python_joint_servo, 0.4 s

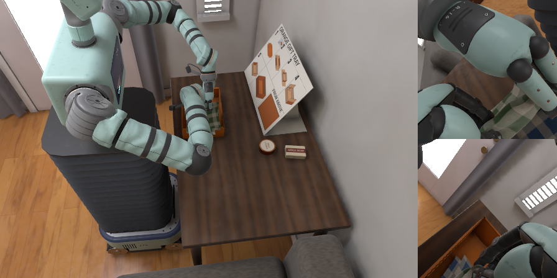R joints 63 27 -79 110 74 -55 18, 301 91 124, 0 5 -100, -4 100 5, 0, tips 15 36 103, 18 46 105, 3 48 104. L joints 53 54 -66 113 95 -61 -8, 374 91 125, 0 5 -100, -4 100 5, 0, tips 13 -35 103, 18 -47 105, 3 -46 104. Torso joints 296. Base. Camera 316 -791 1063, 4 61 -79, 100 -8 -1
right.servo_j([1.102, 0.478, -1.381, 1.921, 1.283, -0.959, 0.310])
right.gripper.move(0.000)
right.move_thumb(0.015, 0.036, 0.103)
right.move_index(0.018, 0.046, 0.105)
right.move_middle(0.003, 0.048, 0.104)
left.servo_j([0.924, 0.935, -1.151, 1.977, 1.661, -1.057, -0.143])
left.gripper.move(0.000)
left.move_thumb(0.013, -0.035, 0.103)
left.move_index(0.018, -0.047, 0.105)
left.move_middle(0.003, -0.046, 0.104)
torso.move(0.296)
base.move(0.000, 0.000, 0.000)

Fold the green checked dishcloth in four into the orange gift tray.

right.servo_j([1.064, 0.385, -1.382, 1.816, 1.227, -0.895, 0.262])
right.move_thumb(0.017, 0.061, 0.089)
right.move_index(0.016, 0.028, 0.096)
right.move_middle(0.004, 0.039, 0.100)
left.servo_j([0.892, 0.988, -1.160, 1.964, 1.675, -1.063, -0.208])
left.move_thumb(0.017, -0.062, 0.088)
left.move_index(0.017, -0.029, 0.096)
left.move_middle(0.004, -0.039, 0.100)
